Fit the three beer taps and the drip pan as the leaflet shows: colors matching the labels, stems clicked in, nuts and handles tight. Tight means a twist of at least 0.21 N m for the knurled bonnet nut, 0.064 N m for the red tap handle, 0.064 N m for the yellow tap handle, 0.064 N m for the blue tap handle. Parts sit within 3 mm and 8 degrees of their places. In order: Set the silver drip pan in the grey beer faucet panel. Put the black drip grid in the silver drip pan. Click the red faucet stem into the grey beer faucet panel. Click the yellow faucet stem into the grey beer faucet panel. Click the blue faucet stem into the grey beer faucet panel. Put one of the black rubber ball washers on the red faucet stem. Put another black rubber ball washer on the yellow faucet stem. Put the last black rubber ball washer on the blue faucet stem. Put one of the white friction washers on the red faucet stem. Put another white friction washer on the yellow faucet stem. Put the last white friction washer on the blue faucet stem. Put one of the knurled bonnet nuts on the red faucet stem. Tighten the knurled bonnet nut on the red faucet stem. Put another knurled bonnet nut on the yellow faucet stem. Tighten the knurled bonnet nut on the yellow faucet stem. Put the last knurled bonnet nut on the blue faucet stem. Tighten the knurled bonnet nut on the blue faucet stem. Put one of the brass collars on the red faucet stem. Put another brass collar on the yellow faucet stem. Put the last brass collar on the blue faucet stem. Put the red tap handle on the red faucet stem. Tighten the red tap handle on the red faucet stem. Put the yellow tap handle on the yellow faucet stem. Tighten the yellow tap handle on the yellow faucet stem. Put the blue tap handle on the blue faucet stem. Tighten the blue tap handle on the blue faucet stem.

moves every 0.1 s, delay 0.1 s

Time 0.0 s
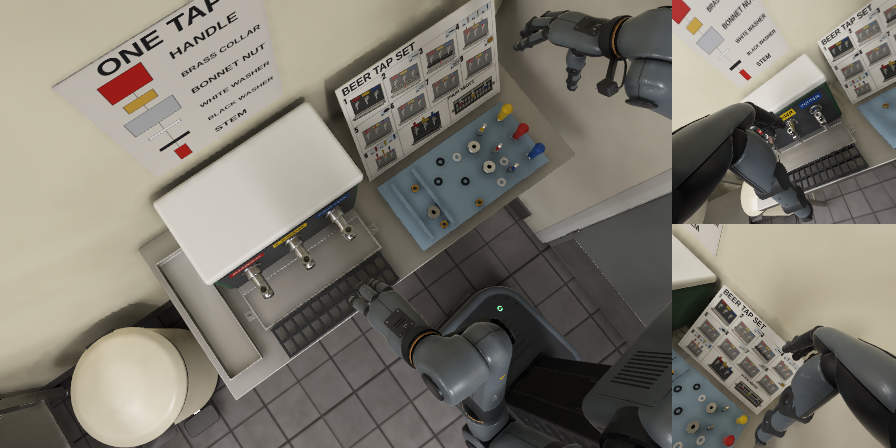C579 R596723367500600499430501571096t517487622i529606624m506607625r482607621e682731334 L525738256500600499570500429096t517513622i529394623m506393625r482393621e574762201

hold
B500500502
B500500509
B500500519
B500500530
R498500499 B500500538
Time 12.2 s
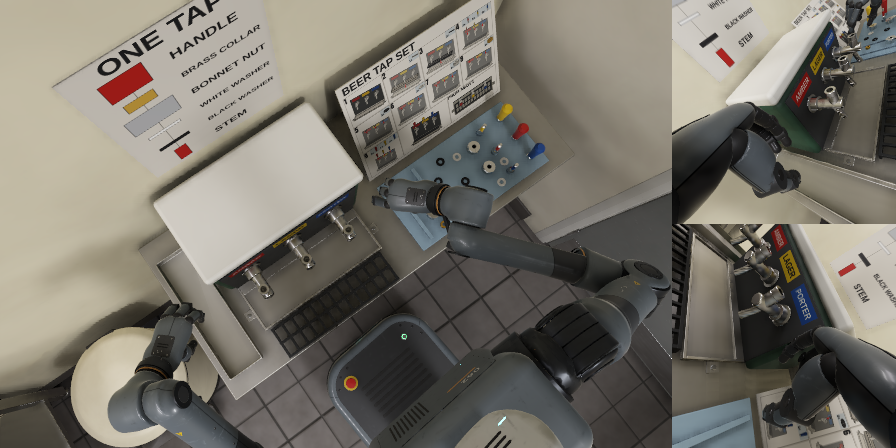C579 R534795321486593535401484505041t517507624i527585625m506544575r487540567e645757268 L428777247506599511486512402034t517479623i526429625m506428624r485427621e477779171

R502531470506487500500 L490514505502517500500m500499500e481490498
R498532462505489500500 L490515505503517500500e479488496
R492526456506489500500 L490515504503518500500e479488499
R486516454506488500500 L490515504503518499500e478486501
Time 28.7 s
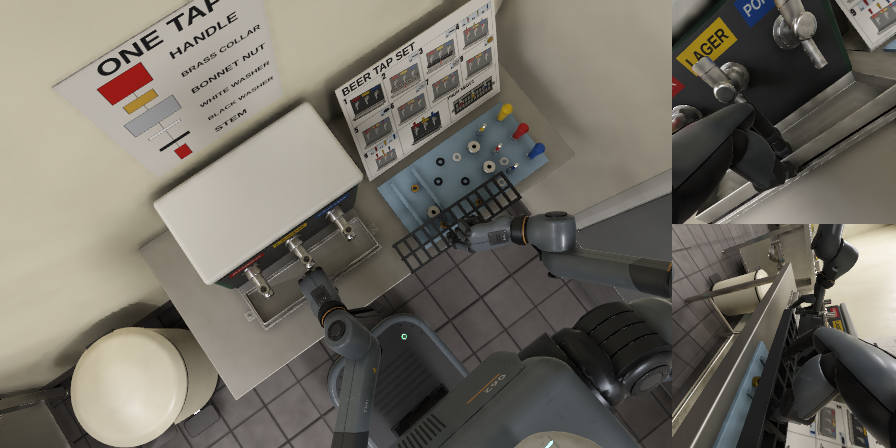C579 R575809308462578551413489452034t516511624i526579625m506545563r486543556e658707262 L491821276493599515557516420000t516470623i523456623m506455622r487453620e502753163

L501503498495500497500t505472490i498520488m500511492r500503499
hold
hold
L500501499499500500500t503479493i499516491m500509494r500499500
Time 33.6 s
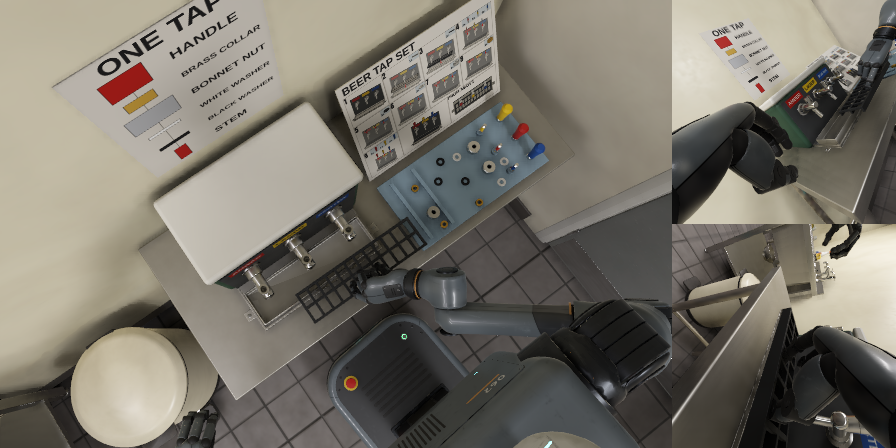C579 R516811279462577551413489452034t515512624i526579625m506545563r486543556e635739251 L437784199504585553495553415022t517473623i525434624m506434625r486434621e501725114

R459500495504500502500
R460501499504500502500
R462501501504500502500
R470501502503500502500
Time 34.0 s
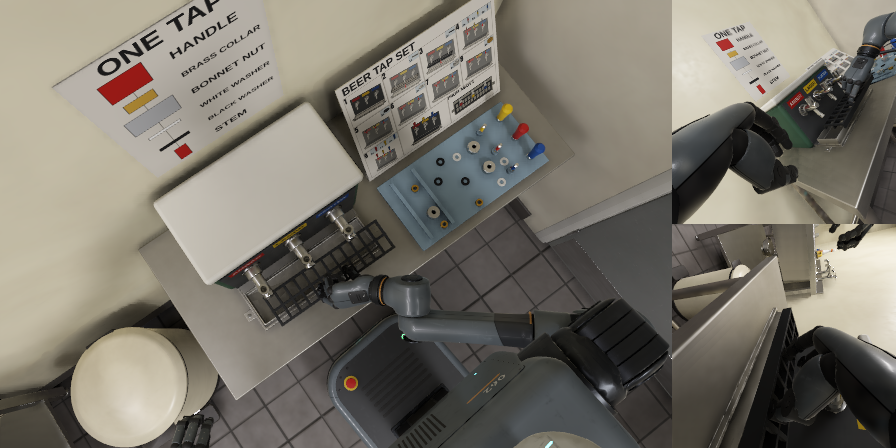C579 R498811278460573556413490451034t515512624i526579625m506545563r486543556e620748247 L436783198504585553494553416022t517473623i525434624m506434625r486434621e498724114

R479500502502500502500
R490500501
Rt507533493
hold
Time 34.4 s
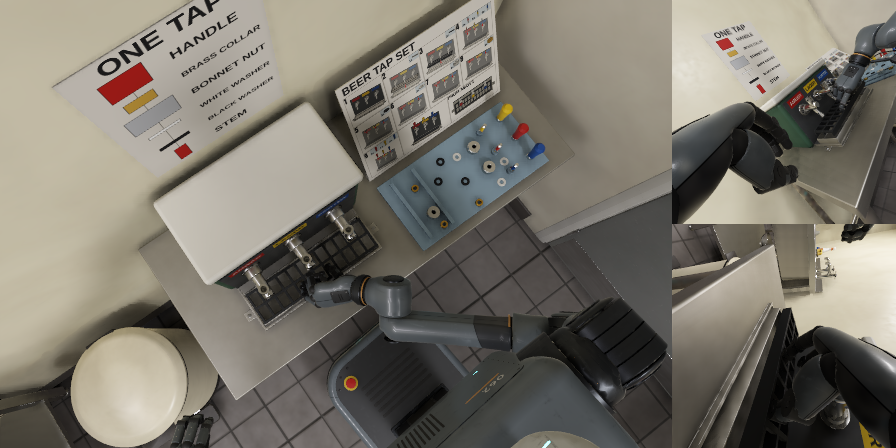C579 R490812279459571558413490451034t515512624i526579625m506545563r486543556e611751246 L435783198505585553494553415022t517473623i525434624m506434625r486434621e498724114

hold
R499502502499499500500
R499504504499498499500
R499505503
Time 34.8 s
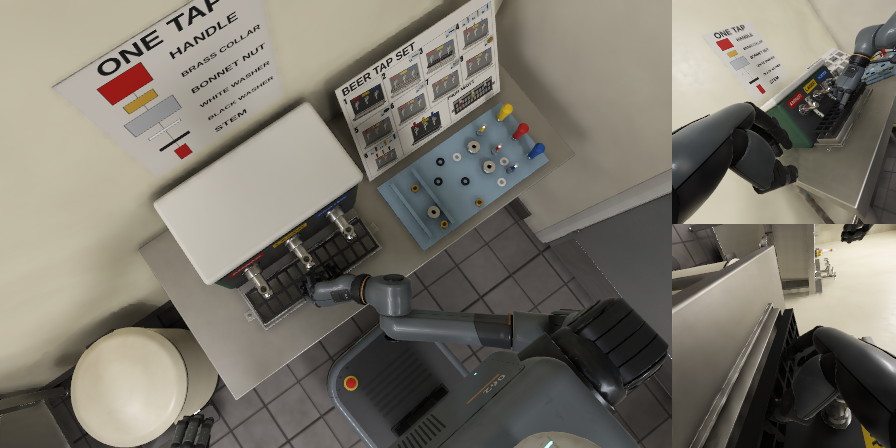C579 R490812279459571557414490450034t517511624i526579625m506545563r486543556e611751247 L436783198505585553494553415022t517473623i525434624m506434625r486434621e498724114

R500506501
R500505499
R501504498
R501502498499500500500
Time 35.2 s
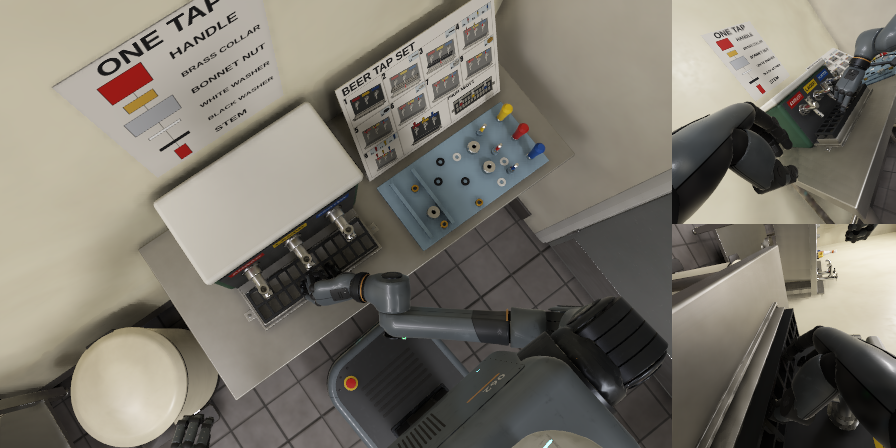C579 R490815279459572556414490450034t517511624i526579625m506545563r486543556e610752248 L436783198505585553494553415022t517473623i525434624m506434625r486434621e498724114

R500502498497500499500
R500502500496500498500
R500503502495500497500
R500504502495500497500
